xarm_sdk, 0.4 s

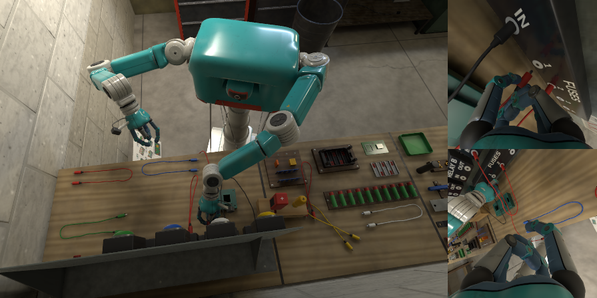R 432 -281 1109, 43 43 -79, -73 -35 -59, 0, tips 0 22 80, 15 0 123, 0 -8 98, -15 0 123. L 650 -37 927, 63 2 -78, 71 40 58, 0, tips 0 -22 80, 12 0 123, 0 8 98, -10 0 122. Base. Camera 755 34 1860, -41 -6 -91, -17 98 1
right.set_servo_cartesian([431.9, -281.1, 1109.3, -143.5, 9.7, -57.4])
right.set_gripper_position(0)
right.move_thumb(0.0, 22.2, 79.9)
right.move_index(15.5, 0.0, 123.3)
right.move_middle(0.0, -7.5, 97.9)
right.move_ring(-15.1, 0.0, 123.0)
left.set_servo_cartesian([650.2, -36.8, 927.3, 143.2, 13.9, 109.2])
left.set_gripper_position(0)
left.move_thumb(0.0, -21.9, 79.7)
left.move_index(11.6, 0.0, 123.2)
left.move_middle(0.0, 7.9, 97.6)
left.move_ring(-10.2, 0.0, 122.2)
base.move(0.0, 0.0, 0.0)

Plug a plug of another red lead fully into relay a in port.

right.set_servo_cartesian([431.8, -281.0, 1109.3, -143.5, 9.7, -57.4])
right.move_thumb(0.0, 23.6, 85.4)
right.move_index(15.4, 0.0, 123.3)
right.move_middle(0.0, -17.3, 87.3)
right.move_ring(-14.3, 0.0, 122.7)
left.set_servo_cartesian([652.6, -36.2, 927.2, 143.0, 13.9, 109.0])
left.move_thumb(0.0, -23.4, 85.1)
left.move_index(-1.4, 0.0, 116.4)
left.move_middle(0.0, 16.4, 87.2)
left.move_ring(5.2, 0.0, 113.6)
base.move(-0.1, 0.0, 0.0)
